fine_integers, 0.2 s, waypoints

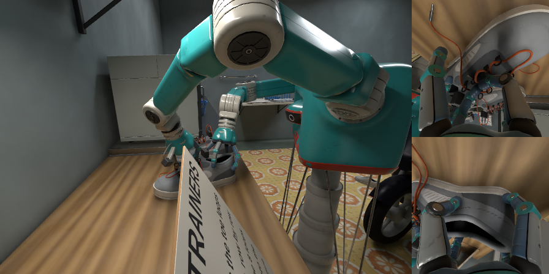R 371 196 62, 8 41 -91, -99 12 -3, 83, tips 0 -49 123, 56 0 123, 0 47 123, -56 0 123. L 446 271 94, -14 -44 -88, 66 63 -42, 0, tips 0 5 111, 76 0 122, 0 -7 112, -77 0 122. Base. Camera 207 803 364, 31 -90 -30, -95 -32 -3
37140,19600,6176,-18449,20767,3716,8335,0,-4948,12310,5590,0,12309,0,4726,12300,-5644,0,12288,44633,27145,9389,11168,28051,-7453,0,0,517,11135,7585,0,12171,0,-698,11216,-7701,0,12171,0,0,0

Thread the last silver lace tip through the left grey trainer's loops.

37256,19560,6148,-18381,20792,3802,6895,100,-2054,11712,681,200,10912,1000,131,10701,-2041,200,11886,44315,27459,9189,13022,29345,-6654,0,0,-1109,9546,7695,0,12105,0,1852,8518,-7785,0,12111,66,-2,2
